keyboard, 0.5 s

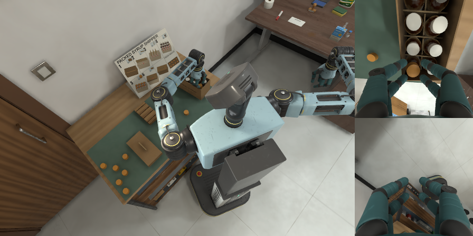R 681 980 693, 0 100 0, 5 0 -100, 20, tips 19 -18 131, 19 18 131, -19 18 131, -19 -18 131. L 15 1005 774, 3 100 -2, 63 0 77, 26, tips 18 21 131, 19 -21 131, -19 -21 131, -19 21 131. Base. Camera 1148, -11 88 47, 99 12 0

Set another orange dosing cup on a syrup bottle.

L> a75 r36 s62 i1 j1 x1 index 0 2 0 middle 0 2 0
